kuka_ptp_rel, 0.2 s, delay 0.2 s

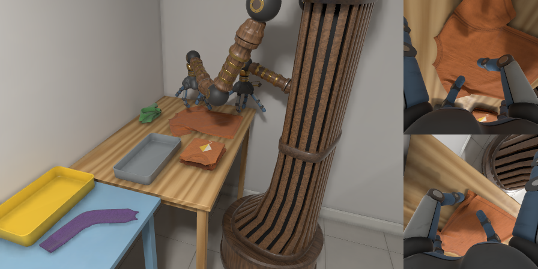R joints -4 -17 -4 125 -1 -108 -93, 395 -193 869, 0 0 -100, -17 99 0, 50, tips 0 -35 179, 146 0 157, 0 35 179, -146 0 157. L joints 5 22 -37 90 13 -107 119, 622 13 900, 0 1 -100, -9 -100 -1, 49, tips 0 34 179, 146 0 157, 0 -35 179, -146 0 158. Torso joints 529. Base. Camera -482 1291 1580, 55 -69 -47, -77 -63 2

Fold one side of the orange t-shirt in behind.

R: PTP_REL {A1 -0.06, A2 0.05, A3 -0.10, A4 -0.12, A5 -0.03, A6 0.06, A7 0.15}
R: GRIP(42.0)
R: SET_thumb({thumb_x 0.0, thumb_y 0.4, thumb_z 0.8})
R: SET_index({index_x -0.1, index_y 0.0, index_z 1.1})
R: SET_middle({middle_x 0.0, middle_y -0.2, middle_z 0.8})
R: SET_ring({ring_x -0.6, ring_y 0.0, ring_z 0.7})
L: PTP_REL {A1 -1.83, A2 1.48, A3 0.19, A4 -2.19, A5 0.79, A6 0.86, A7 0.89}
L: GRIP(41.4)
L: SET_thumb({thumb_x 0.0, thumb_y -0.1, thumb_z 0.8})
L: SET_index({index_x 0.9, index_y 0.0, index_z 0.1})
L: SET_middle({middle_x 0.0, middle_y -1.1, middle_z 0.8})
L: SET_ring({ring_x -1.1, ring_y 0.0, ring_z -0.3})
